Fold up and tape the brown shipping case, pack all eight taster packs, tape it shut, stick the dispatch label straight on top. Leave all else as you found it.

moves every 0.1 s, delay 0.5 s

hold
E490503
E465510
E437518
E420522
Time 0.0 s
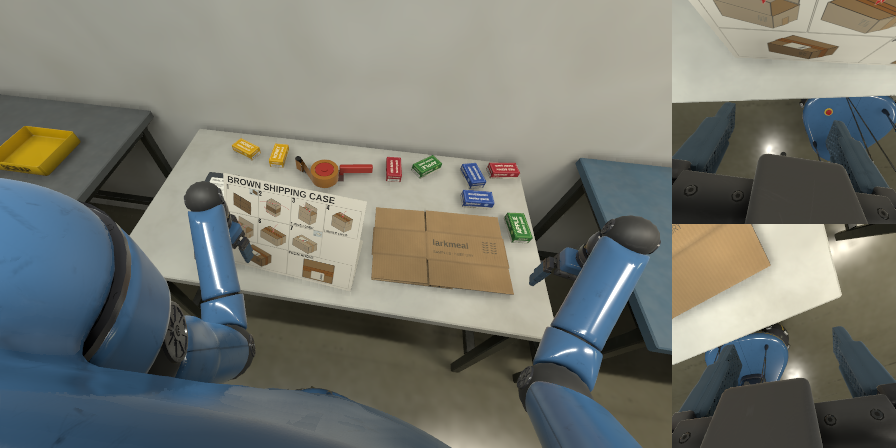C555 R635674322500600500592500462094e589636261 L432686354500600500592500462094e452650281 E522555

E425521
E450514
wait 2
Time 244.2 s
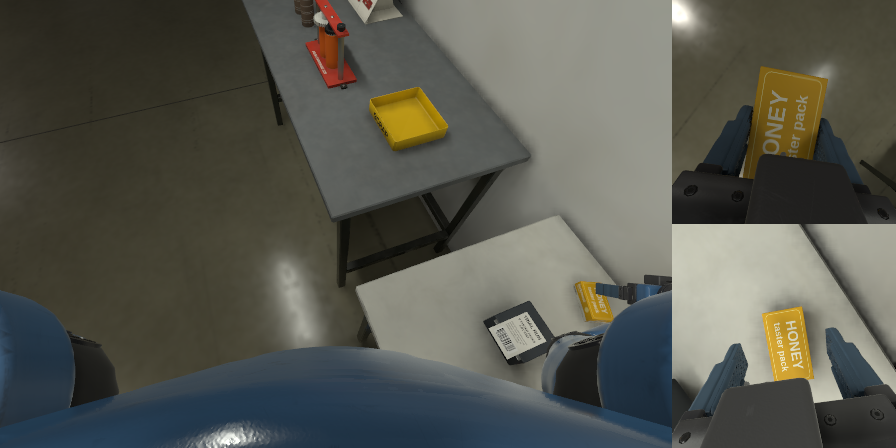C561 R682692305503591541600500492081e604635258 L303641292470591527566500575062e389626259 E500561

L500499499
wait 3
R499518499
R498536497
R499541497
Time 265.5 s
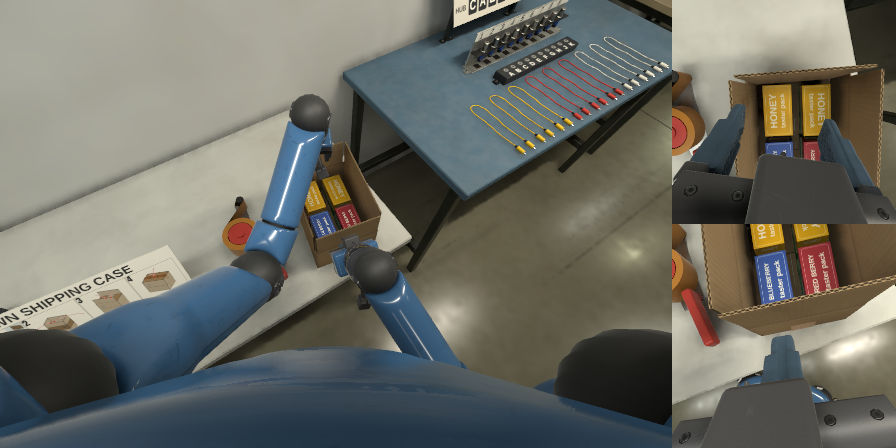C561 R508670324480582554594500535000e565649233 L486655384494594534600505504090e466632295 E500561

L495503505493524503500
L495505504493524503500
L497506503493525503500
L497507502493525503500
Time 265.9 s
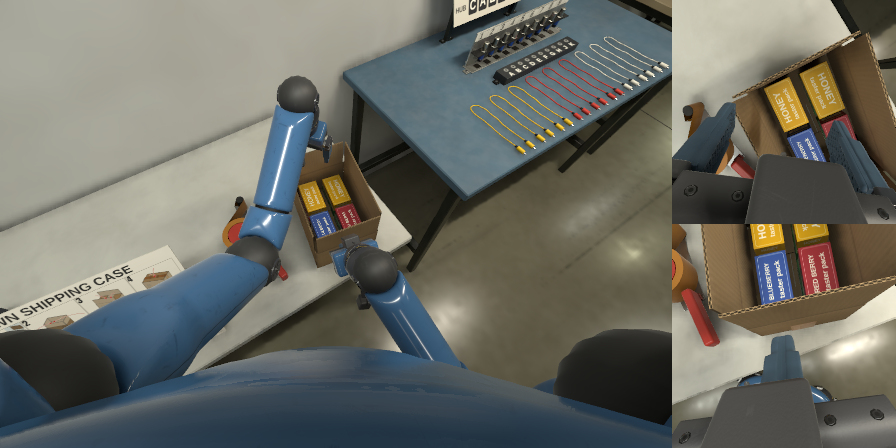C561 R508670324480582554594500535000e565649233 L484653386500597525593508465094e465627301 E500561

L497508501494524503500
L497508501494524504500
L497507501494523503500
L498504501496514502500
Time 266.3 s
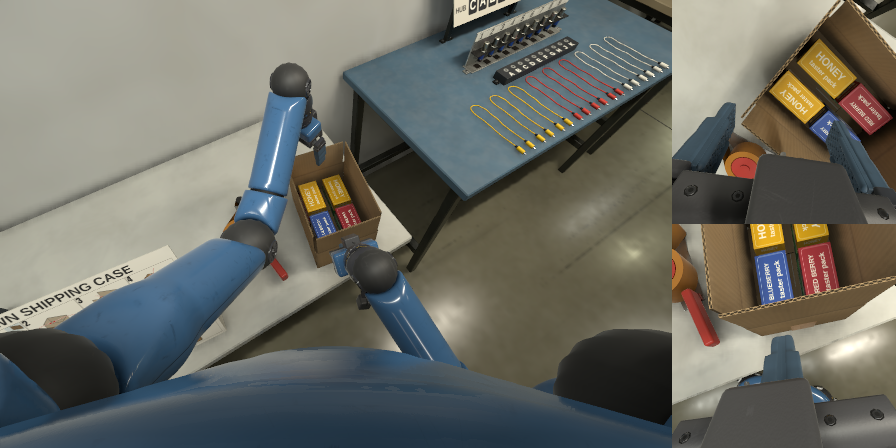C561 R508670324480582554594500535000e565649233 L482655388503599513573507432094e464622307 E500561

hold
hold
hold
hold
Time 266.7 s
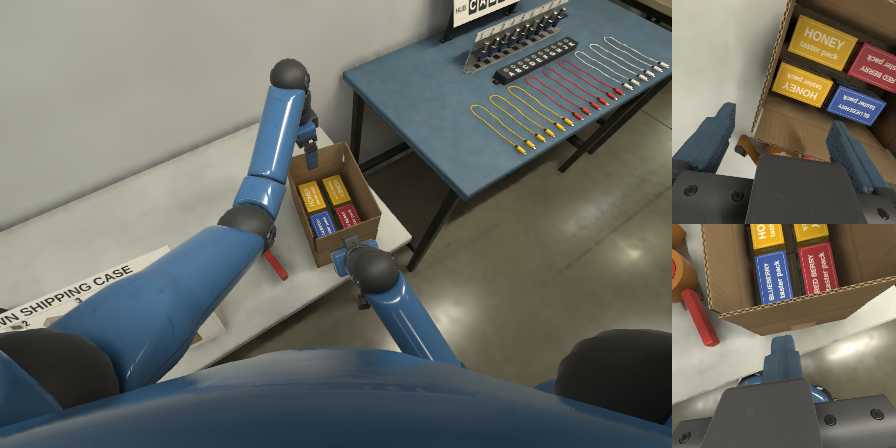C561 R508670324480582554594500535000e565649233 L481658389501600502542502409094e464617312 E500561

hold
R497504510 L501521499
R494507519 L502540496
R494504519 L503530492
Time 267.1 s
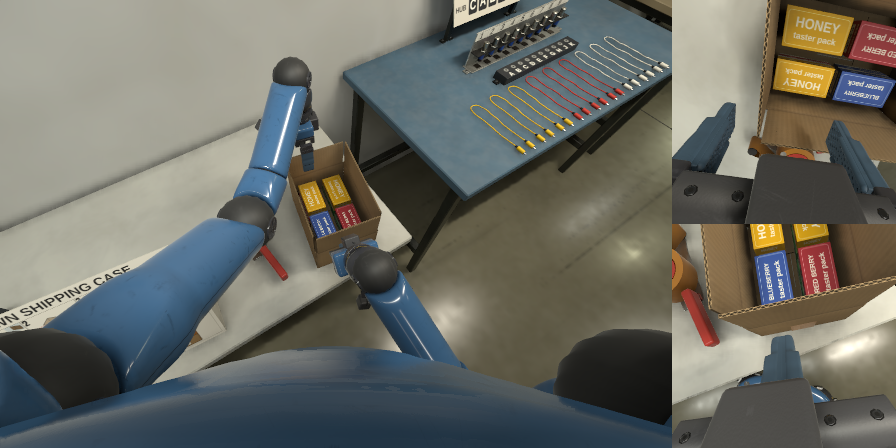C561 R508670324480582554594500535000e565649233 L481659389500600500534500406094e464616312 E500561

R495501514 L504509489
R495499512 L505500487
R494499514 L505500485
R494500517 L505501485
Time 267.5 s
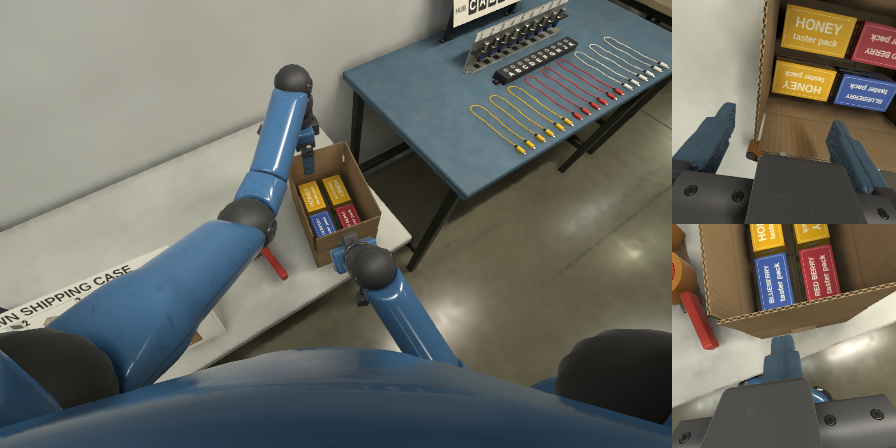C561 R506671329480582554594500535000e562649236 L481668388500600500534500406094e464618311 E500561

R493503519 L505504486
R492508521 L505506486
R492513521 L505507486
R494518517 L505509486
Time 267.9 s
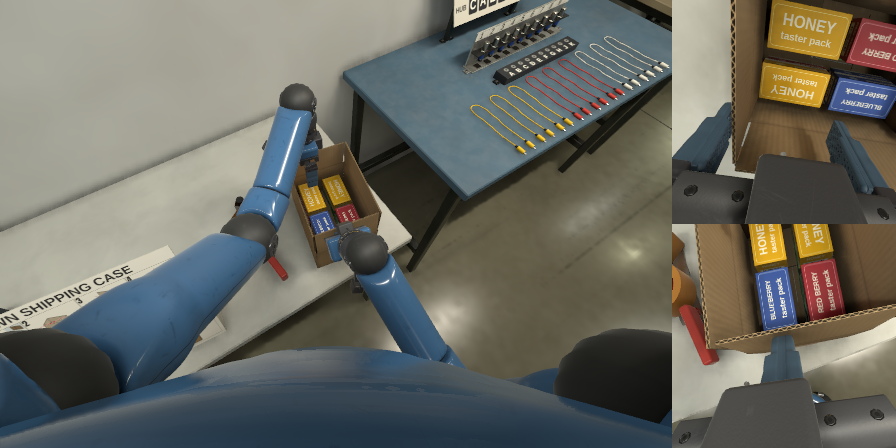C561 R504672336480582554594500535000e558650241 L483671382500600500535500406094e464623306 E500561

R496520512 L504510486
R499521506 L504512487
R500520501 L504513488
R501518497 L503514489
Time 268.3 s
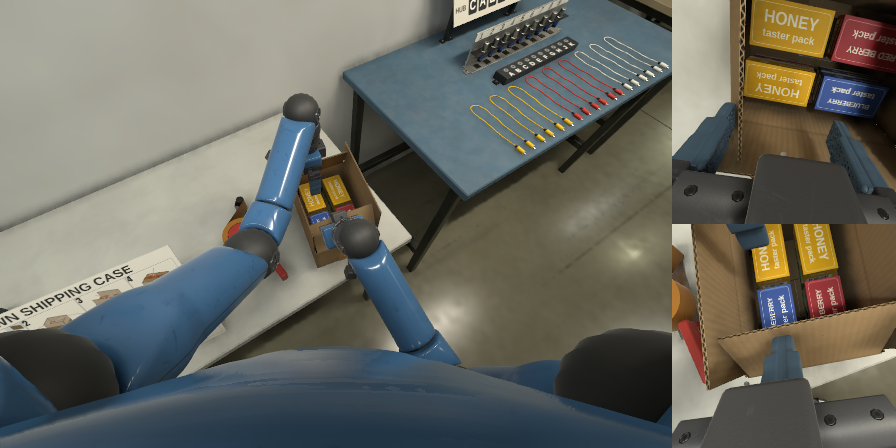C561 R501675344480582554594500535000e554650247 L485672377500600501535501406094e465628301 E500561

R502515496 L503514490
R502513496 L502515490
R501511497 L502515490
R501508497 L502515491499500500500
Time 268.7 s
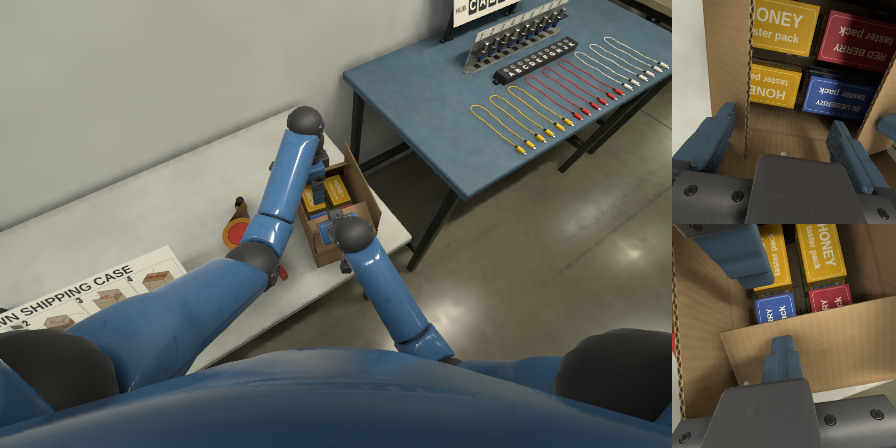C561 R499683348480581555594500535000e553649249 L487676372500600501534501406094e465631296 E500561

L503516491
L503517492
L502516494
L501510496
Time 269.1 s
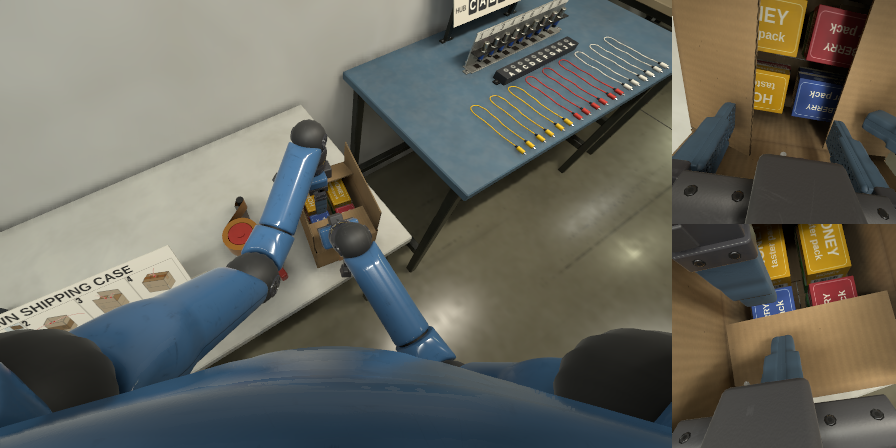C561 R500687347480581555594500535000e554649248 L489682368500600501534501406094e465634292 E500561

L500505498
hold
hold
R507486483
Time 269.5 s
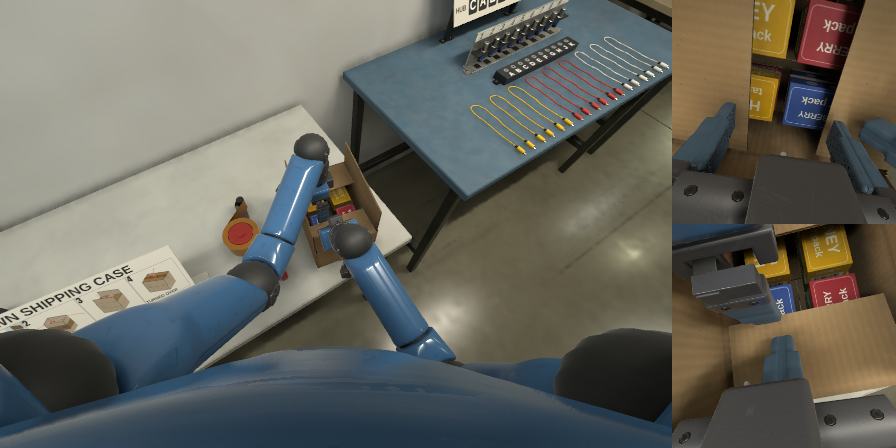C561 R500688347480581555594500535000e554650248 L490689365500600501534501406094e464636289 E500561

R515471469
R527470469
R538477475
R544484482
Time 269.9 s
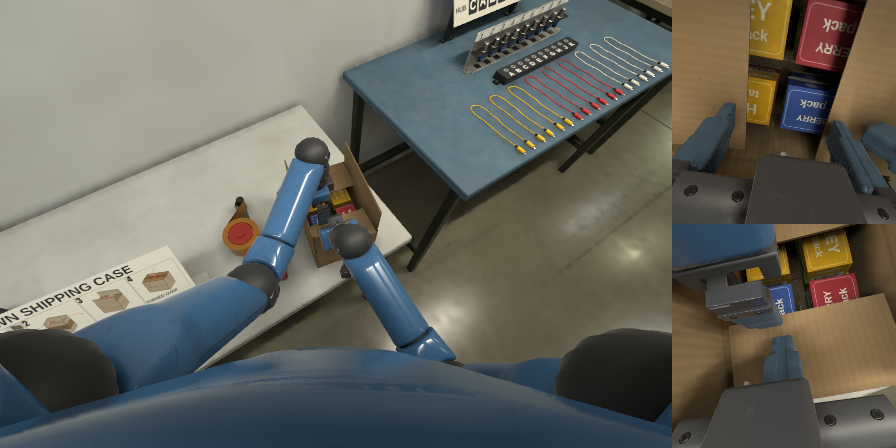C561 R500688347480581555594500535000e554650248 L490689365500600501534501406094e464636289 E500561

R547489489498500501500
R545493500492499505500
R540495509486498510500
R537496518483497514500
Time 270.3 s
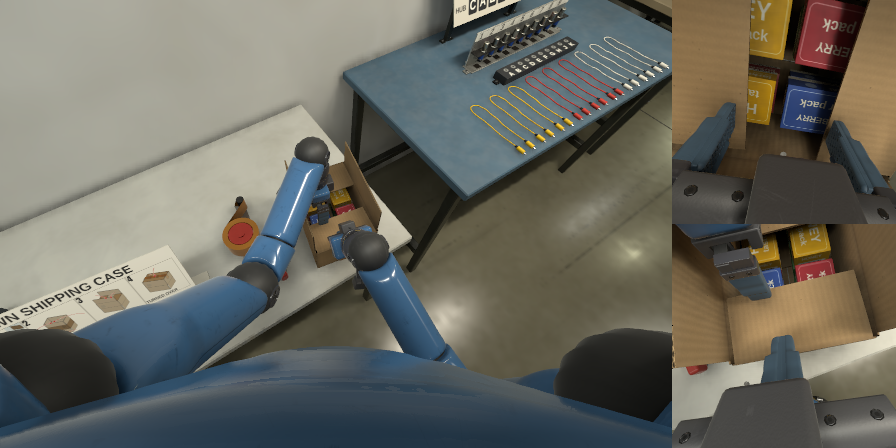C561 R511676335480581554594500535000e561649236 L490689366500600501534501406094e464636289 E500561

R537496524482496515500
R530496530483496514500
R519496534485497513500
R504496540488498509500
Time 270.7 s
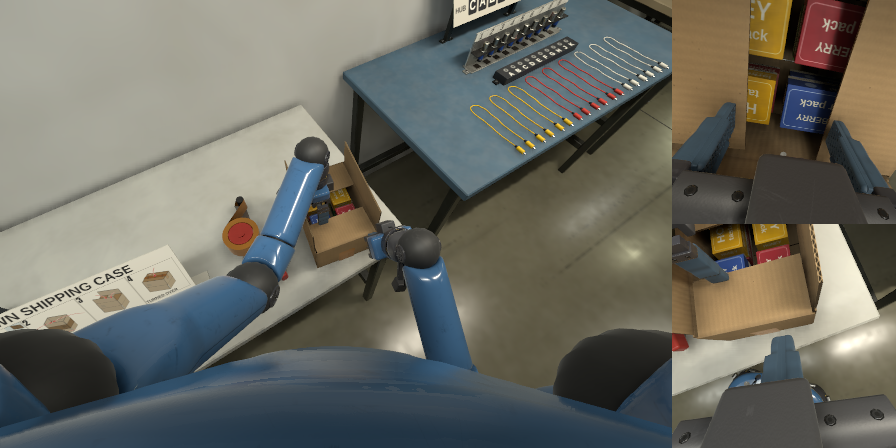C561 R530673335472585545593512536000e558649234 L490689366500600501534501406094e464636290 E500561

R491496545492499505500
R482497546495499504500
R479498546496499503500
R478499546497499503500
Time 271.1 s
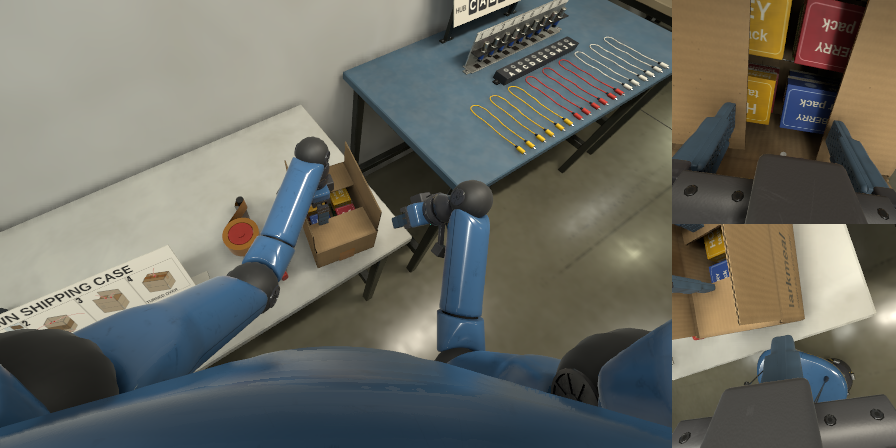C561 R543671347450584521585541534000e559648261 L490689365500600501534501406094e464636289 E500561

R478499547497500503500
R478499546496500503500
R478498544496500504500
R476499531498500503500
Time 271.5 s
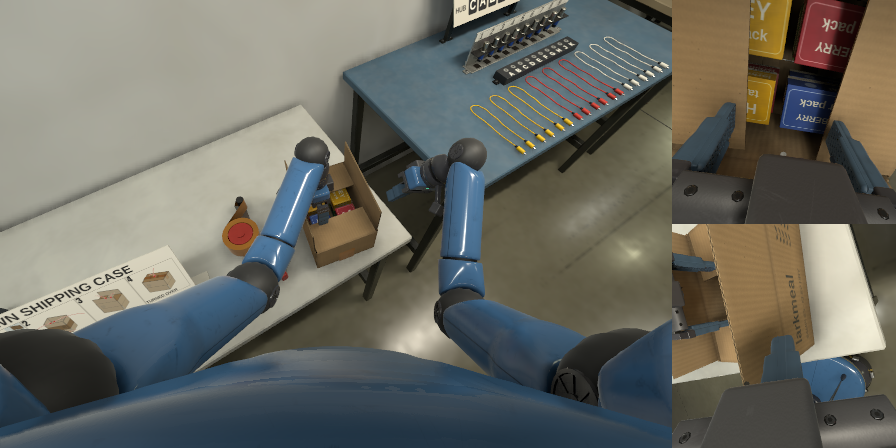C561 R536670368444582510580551531000e561640284 L490689365500600501534501406094e464636289 E500561

R471499513499500501500
R473501501
R478501495
R481504493
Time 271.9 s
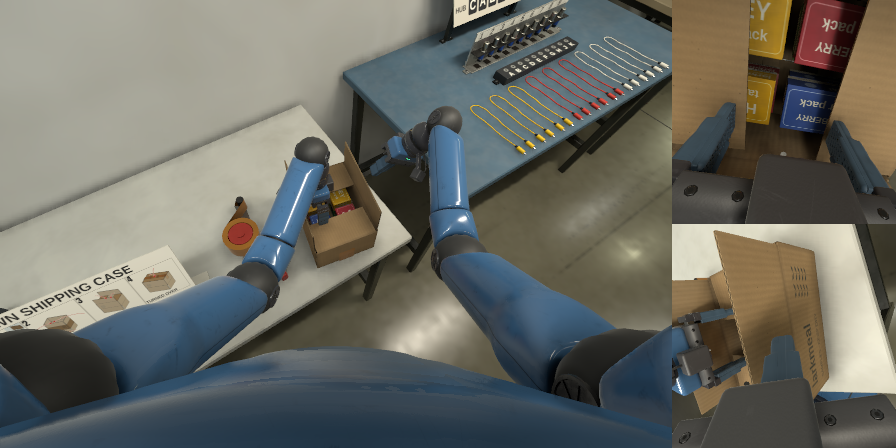C561 R527670388439579504577558528000e559625306 L490689365500600501534501406094e464636289 E500561

R480507493
R479511493
R479515493
R482518494
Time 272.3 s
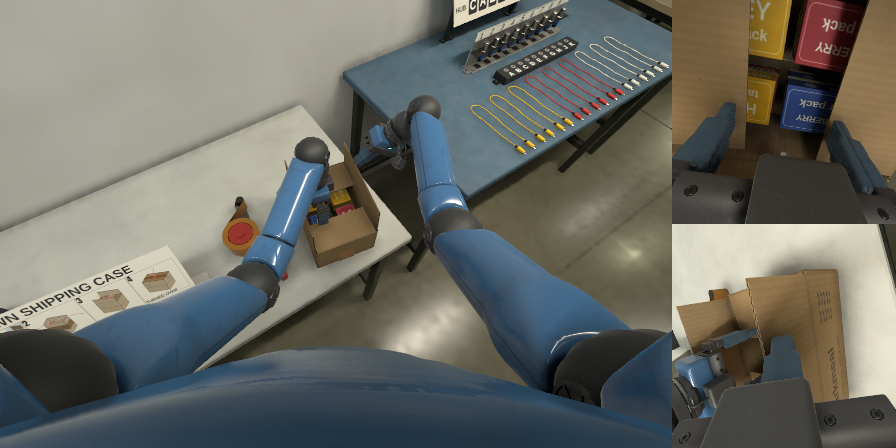C561 R516670391438579503576558527000e555622309 L490689365500600501534501406094e464636289 E500561

R485520495 L500501500499500500492
R490519496 L500486500499496499500
R494518497 L500464499498491497486
R496517498 L499455499500486495500
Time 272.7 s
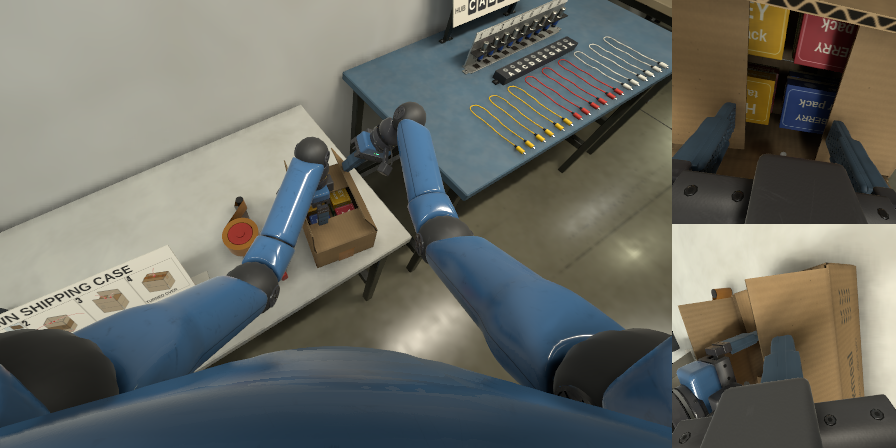C561 R507673388438579503576559528000e551624307 L489689365500600501534501406093e464636290 E500561

R498516499 L499458498503482494500
R500517500 L499467496504478491500
R501519500 L498476495503474489500
R502516501 L498481494502471488500
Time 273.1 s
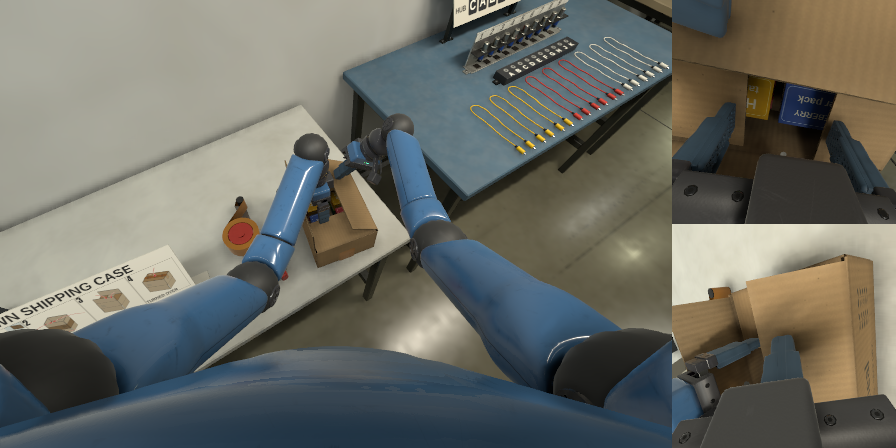C561 R503679386438578503576559528000e549625305 L490682365502600499540499409084e464636290 E500561

R503509501 L498482493501471488500
L497482493500472488500
L497482493499473487500
L497482493498473487500
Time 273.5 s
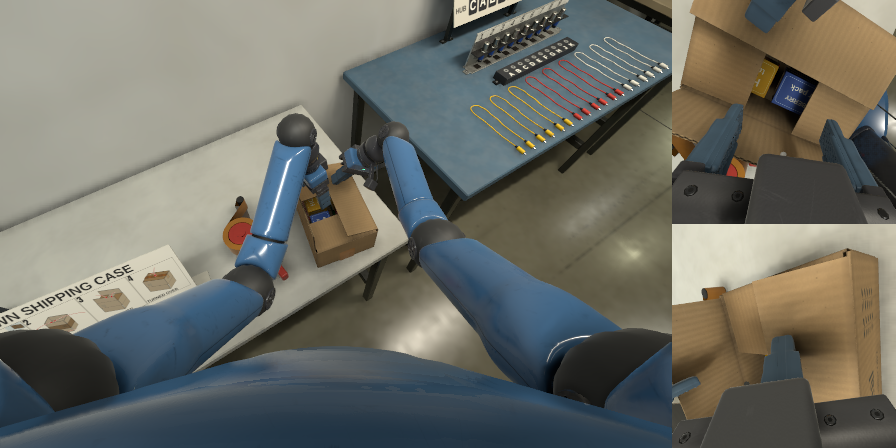C561 R501685386437578503576559528000e549624306 L489666363514599508568496427079e461638287 E500561

L497482493496473487500
L496487493494474488500
L494492494493474489500
L493499495491475490500
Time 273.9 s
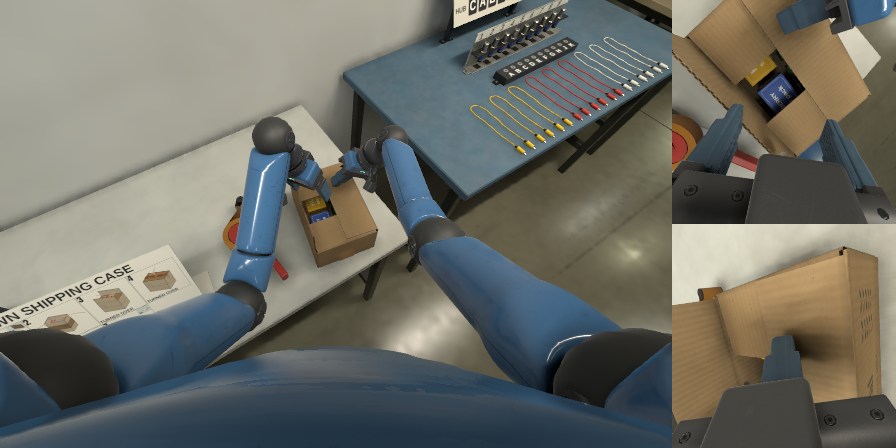C561 R501686386437578503575560528000e549624307 L488658359527595518591481462079e457642281 E500561

L492505496489476492500
L494506498492483495500
L497503500497493498500
hold
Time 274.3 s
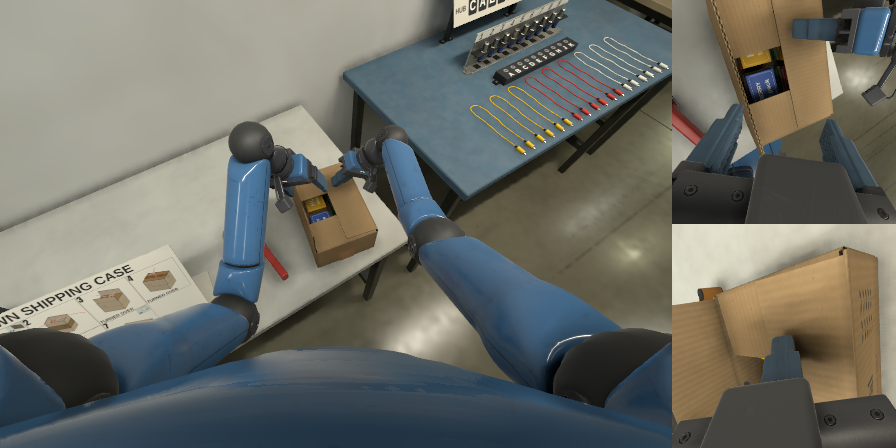C561 R501686386437578503575560528000e549624307 L486652355536590524592462504079e454644276 E500561

hold
hold
hold
L501501502
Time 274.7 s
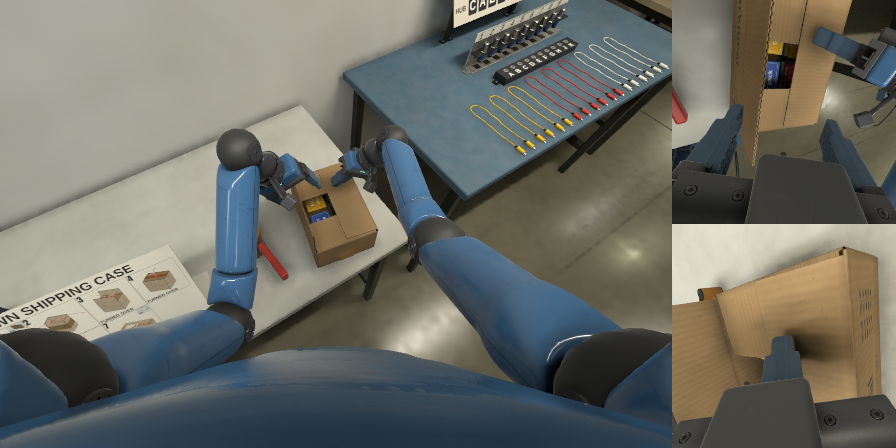C561 R501686386437578503575560528000e549624307 L483653354538590524585456531079e453645274 E500561

L501501503
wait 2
L504519501495502502500
L507535501491503503500
L514529504493502502500
L520516507496501501500
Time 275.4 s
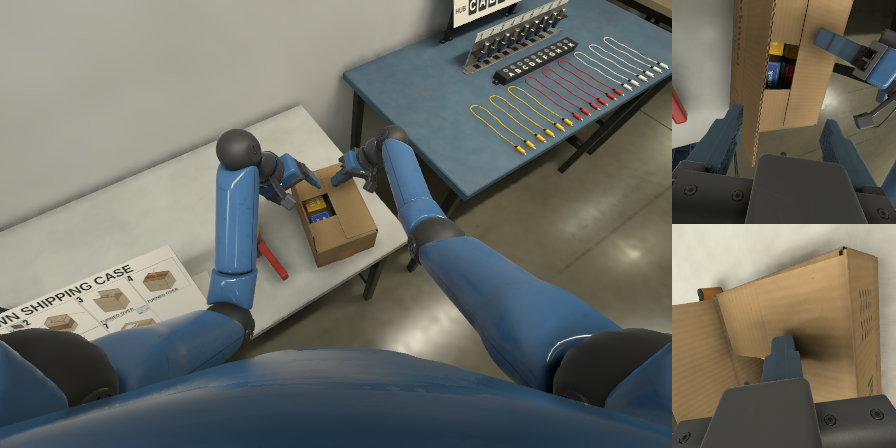C561 R501686386437578503575560528000e549624307 L483653354538590524585456530079e453644274 E500561

L521508507498500502500
L519506508499500503500
L519509508498500505500
L521513508498500508500
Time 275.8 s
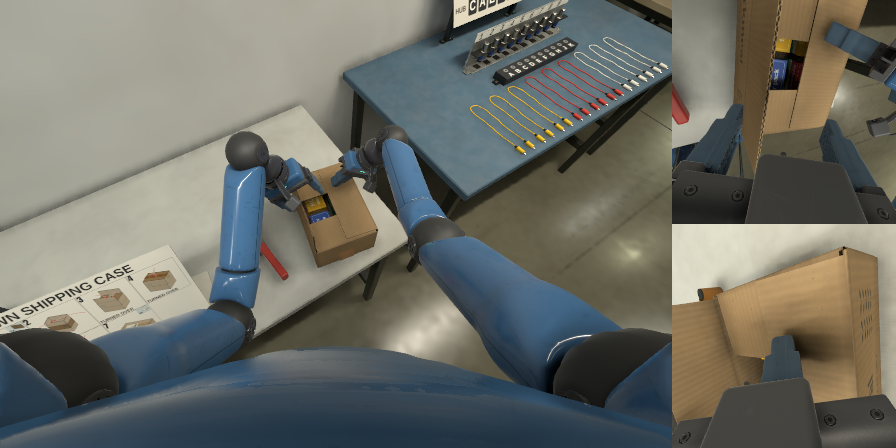C561 R501686386437578503575560528000e549624307 L485663354536592515587461531079e454644276 E500561

L521518506499499510500
L519521503501499511500
L516523498503499511500
L514523492503499511500
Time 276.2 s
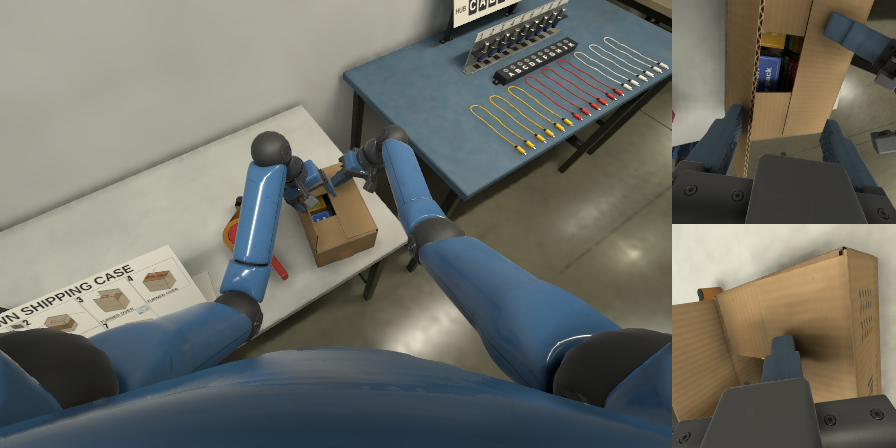C561 R502686386438578503576559528000e549624307 L494666358532594512588466532080e459642280 E500561

L512522487503499510500
L511521484502498509500
L509519483502499508500
L508517483502499507500
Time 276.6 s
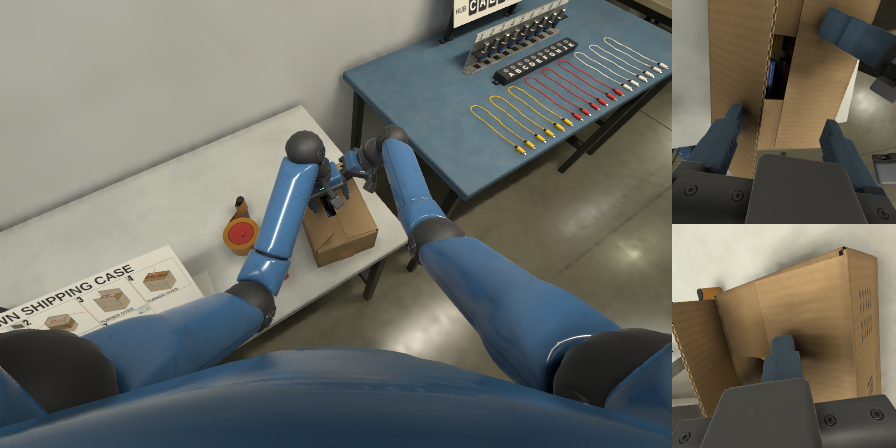C561 R501686386438578503576559528000e549624307 L502674359513598513593484533080e465640281 E500561

L505516485501499504500
L502515488
L501513493
L500511496
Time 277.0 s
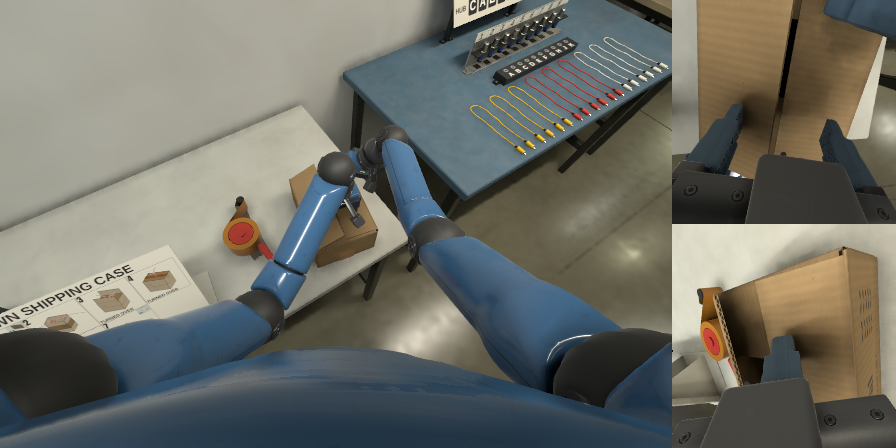C561 R502686386437578503576559528000e549624307 L506681354499599517594496534080e468642276 E500561

L500508498
hold
hold
R504499501
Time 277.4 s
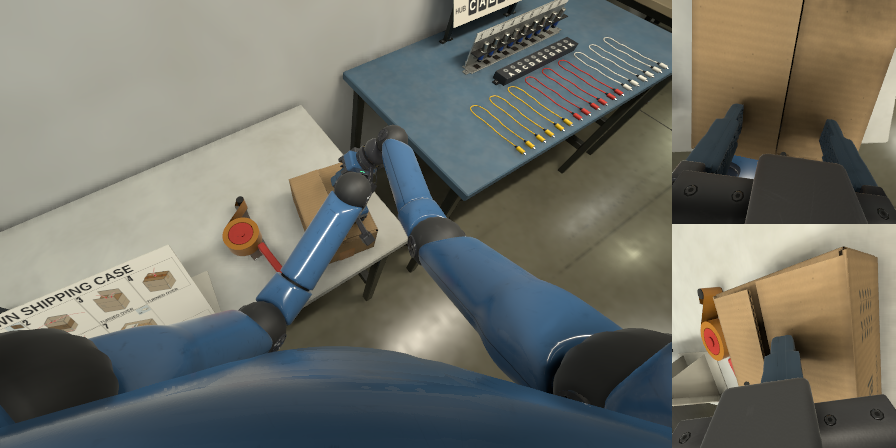C561 R501686386437578503575560528000e549624307 L508686348493598519594500534079e468643272 E500561

R504491501 L500507498
R503479501 L500501498
R501470501 L500493498
R500469500 L500480498
R500474499 L500471498
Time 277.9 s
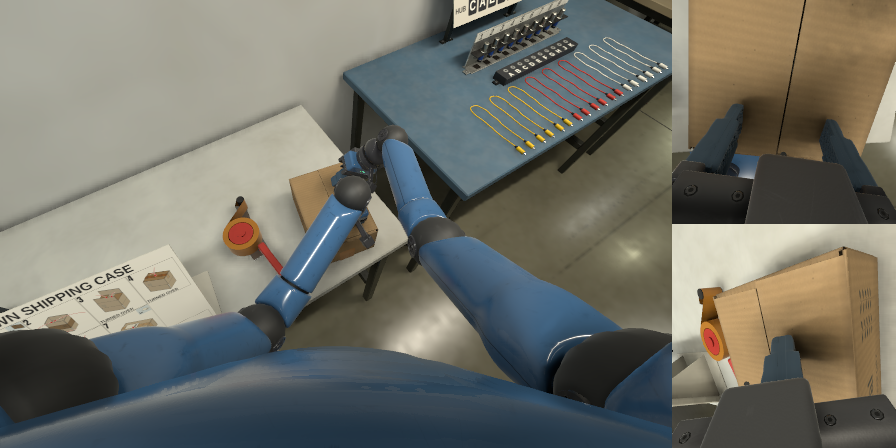C561 R502686386438578503576559528000e549624307 L508687348493598519594500534079e468643272 E500561

R500485499 L500471499
L497473500500499499500
L480473501504495498500
R498498499500500500514 L462473502507490497500
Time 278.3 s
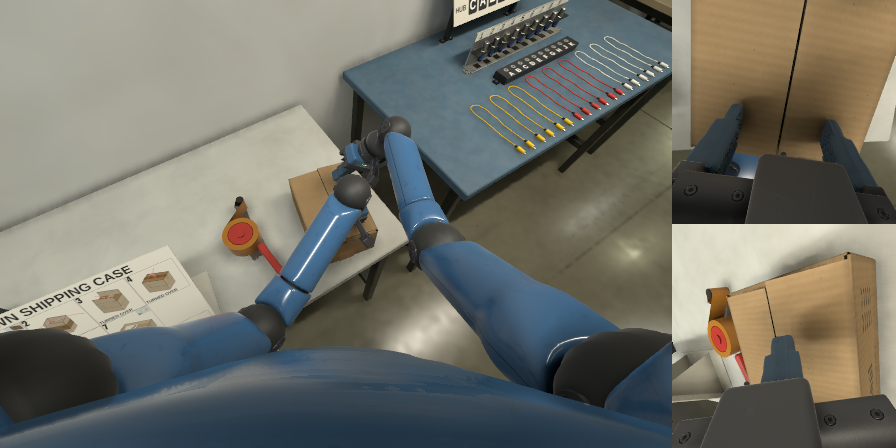C561 R502676386438579504576559528000e549626304 L507684347493598518594500534080e468643272 E500561

R491485491501498498500 L451480501508488496500
R483474482503497495536 L447487500507487497500
R475474474504496493500 L445493499505487499500
R470480469504495492540 L445497499503487500500
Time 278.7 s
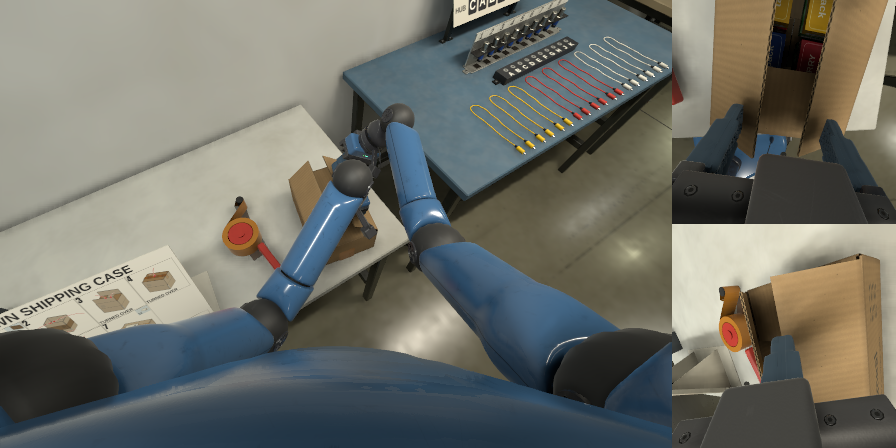C561 R502670386438579503576559528000e549626304 L506671347494598519593498535079e467643273 E500561

R468487467504495491540 L445500500502487500500
R467491467504495491535 L445501500501486500500
R467495467504494491500 L445501499500486501500
R466500466504494491500 L444502499499486501500
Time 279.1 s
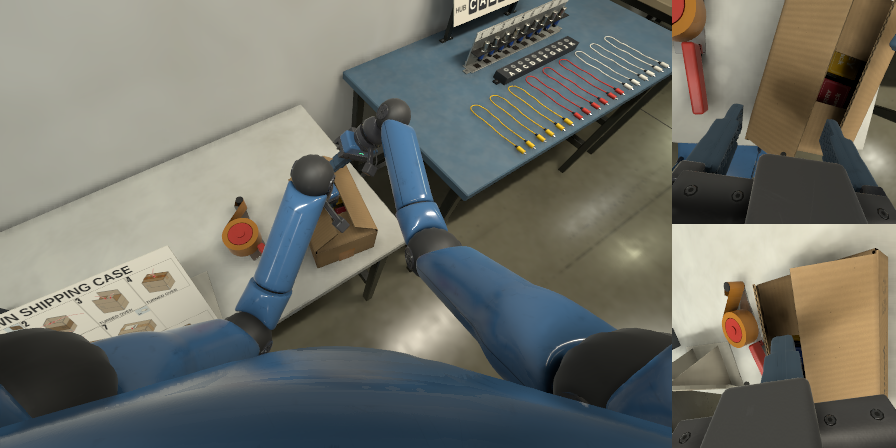C561 R497663380442582504578554532003e545629299 L484663348495596529585489551079e458646266 E500561

R467506466504495491500 L444504499499486501500
R468514467504495491500 L445505498498486501500
R471522470504494492500 L446506498497486501500
R474530473505494492500 L446507499496486500500
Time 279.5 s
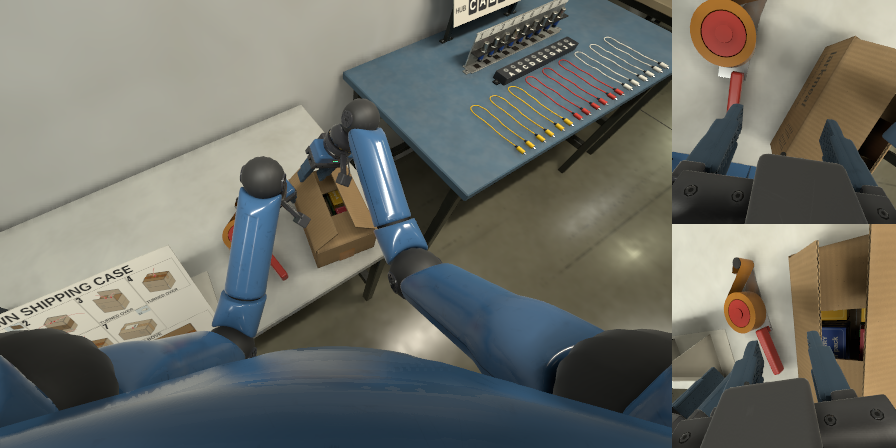C561 R483657366454588506582540541059e536633291 L460663348489595530573487567079e452648262 E500561

R478537477505495491500 L446508499495486500500
R481540480504495491500 L446509498495486499500
R482541480504495492500 L446508498495485499500
R483541482505495492500 L447508498495485499500
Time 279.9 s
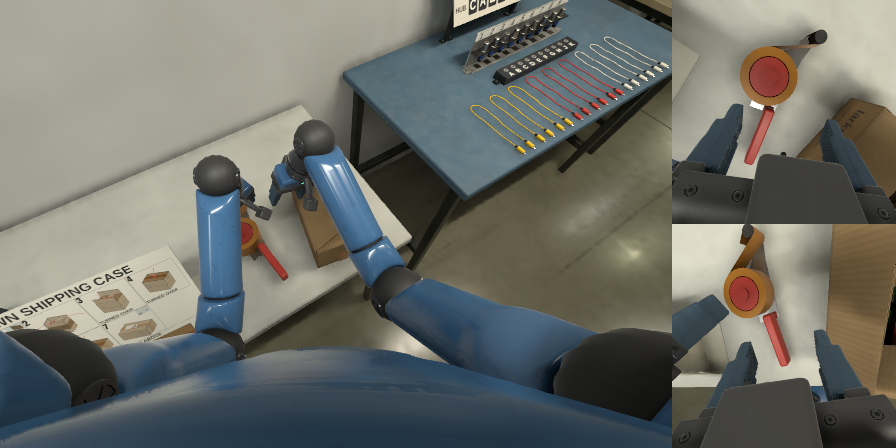C561 R468661351466594509583525550060e529636283 L435664347483596524557489582079e448647264 E500561

R487543487504496493500 L447508498496486499500
R492542491502497496500 L451507498497487499500
R497526496501498498500 L470504499498492500500
R500508499
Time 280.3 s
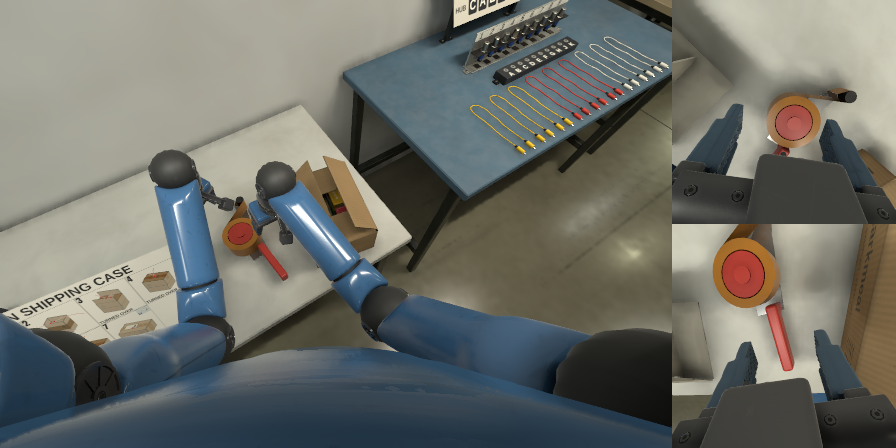C561 R458678341479597513581510558060e525637276 L411668346481597513538495592079e441645270 E500561

hold
hold
hold
hold
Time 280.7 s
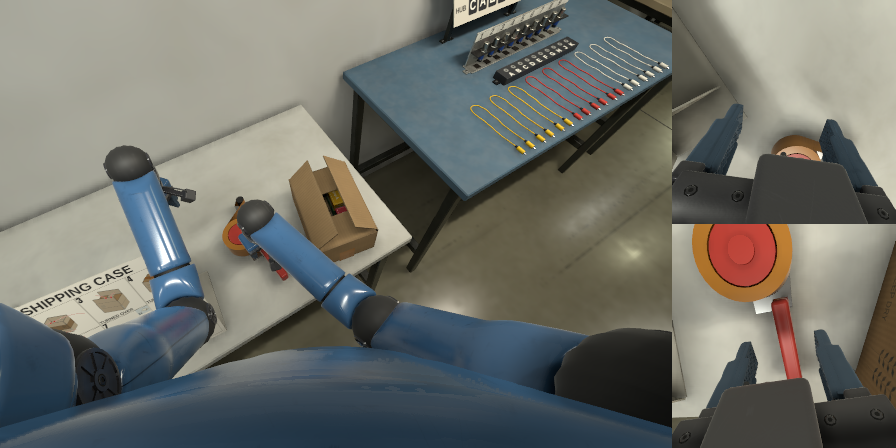C561 R453697335487598516578500563060e522637274 L390672345482598504518500598079e433642276 E500561

R499500501 L498500500
R499500501 L498500499
hold
hold
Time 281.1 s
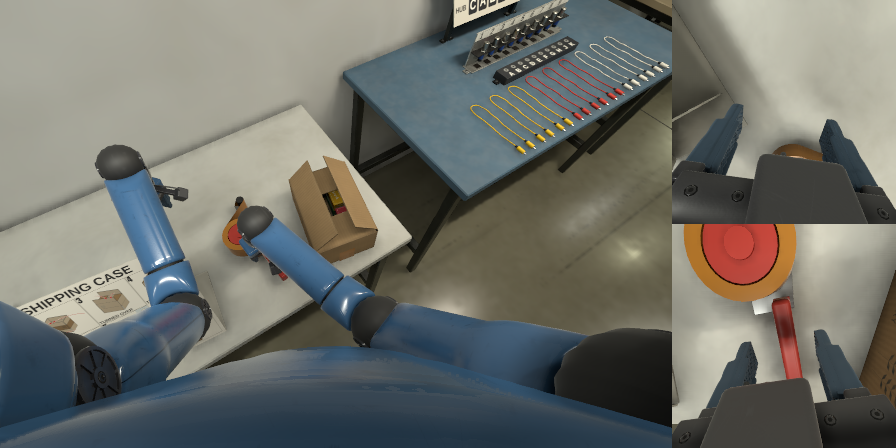C561 R453697335487598517577500563060e521637274 L389671345481598503517500598079e433642276 E500561

hold
R495513506500500500497
R490527512
R492532510
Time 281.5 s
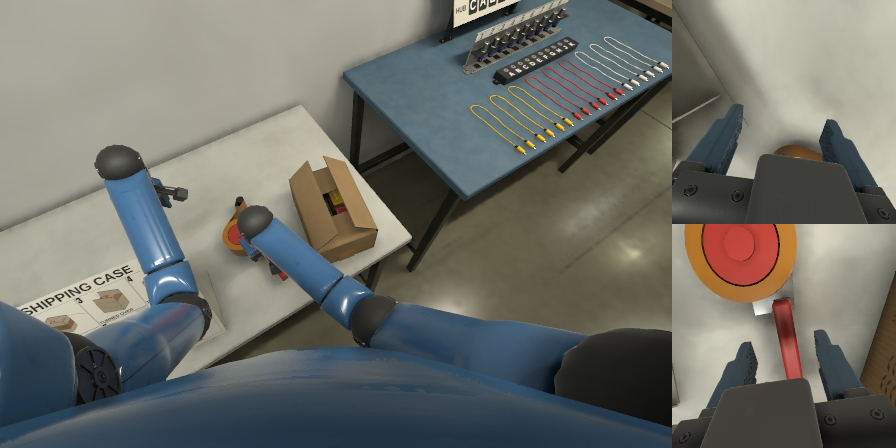C561 R453697336487598517577500563060e522637274 L388672345481598503517500598079e433642276 E500561

R496531506
R499524502
R500515500
R500507500
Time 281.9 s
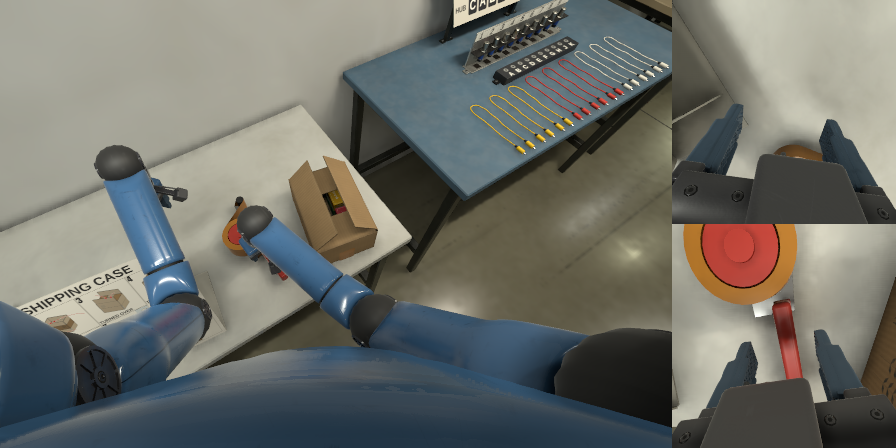C561 R451701338487598517577500563060e518634277 L388671345481598503517500598079e433642277 E500561

hold
hold
R501500500500500500460
R501500499500500500460
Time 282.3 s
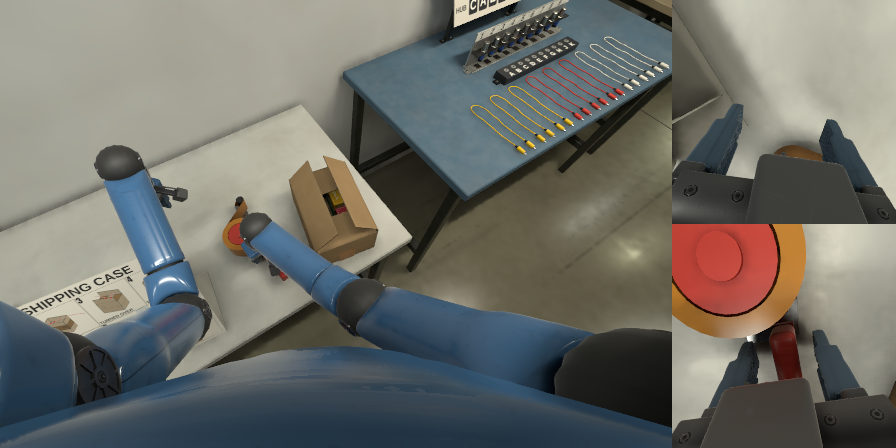C561 R450714339487598516578500563057e515630280 L388672345481598503517500598079e433642276 E500561

R500500499500500500460
hold
hold
R500500500500500500460
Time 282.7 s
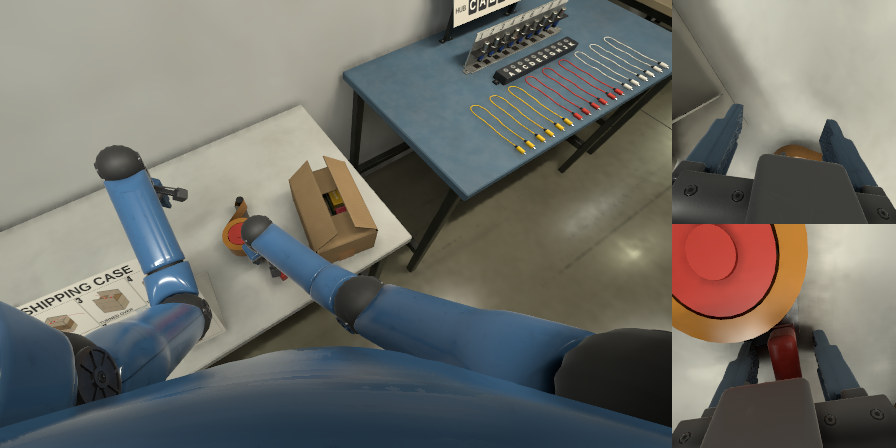C561 R450715340487598517577500563057e514630280 L388672345481598503517500598079e433642276 E500561

R500500500500500500471
hold
hold
hold
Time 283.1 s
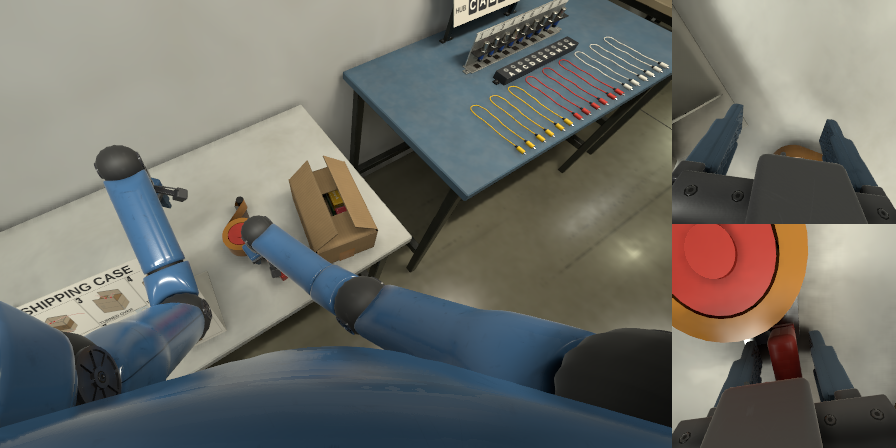C561 R450715340487598517577500563029e514630280 L388672345481598503517500598079e433642276 E500561

R500499500
R500496500
R500491500
R499484500
R499479500
R500476500
R500478500
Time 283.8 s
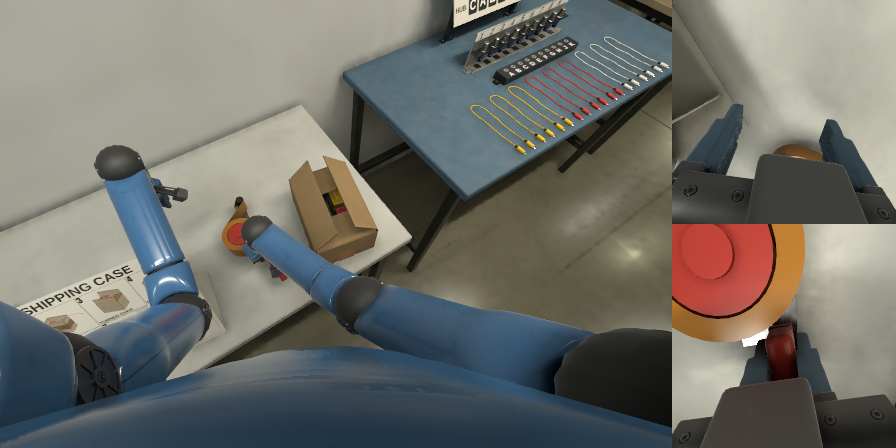C561 R450714339487598516577499563026e515630280 L388672345481598503517500598079e433642276 E500561

R500487500
hold
R499498501
hold
